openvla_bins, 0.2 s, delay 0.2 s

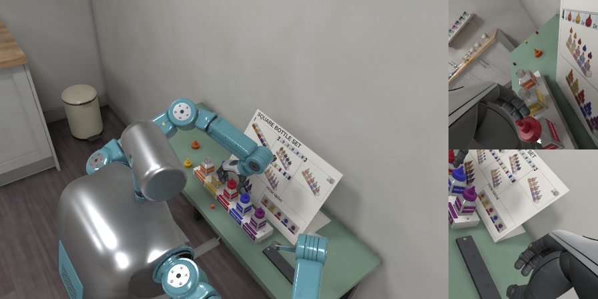R 232 317 1083, -6 75 66, 51 -54 67, 25, tips 15 27 124, 24 67 125, 6 66 125. L 26 122 1362, -7 75 66, 77 46 -44, 44, tips 15 -17 124, 24 -76 125, 6 -76 125. Base. Camera 1092, 6 -75 -66

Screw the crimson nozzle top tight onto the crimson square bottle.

128 128 128 128 128 128 67 128 128 128 128 128 128 128 128 128 128 128 128 128 127 127 117 128 128 128 128 128 128 128 128 128 128 128 128
